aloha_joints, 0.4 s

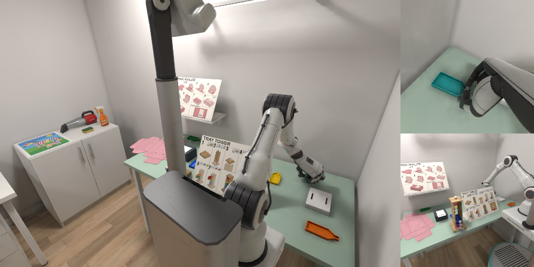R joints -6 44 93 -70 55 122, 723 -64 815, 21 2 -98, 8 -100 0, 4, tips 25 48 154, 26 82 156, 9 64 89, -15 61 80, -31 60 72. Torso joints 527. Base. Camera -343 -207 1561, 66 62 -42, 66 -75 -5
[-0.109, 0.771, 1.631, -1.226, 0.966, 2.132, 0.03, 0.025, 0.048, 0.154, 0.026, 0.082, 0.156, 0.009, 0.064, 0.089, -0.015, 0.061, 0.080, -0.031, 0.060, 0.072, 0.527, 0.000, 0.000, 0.000]

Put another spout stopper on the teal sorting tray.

[-0.110, 0.767, 1.657, -1.237, 0.956, 2.162, 0.00, 0.025, 0.051, 0.152, 0.026, 0.080, 0.155, 0.009, 0.064, 0.089, -0.015, 0.061, 0.080, -0.030, 0.059, 0.073, 0.527, 0.000, 0.000, 0.000]
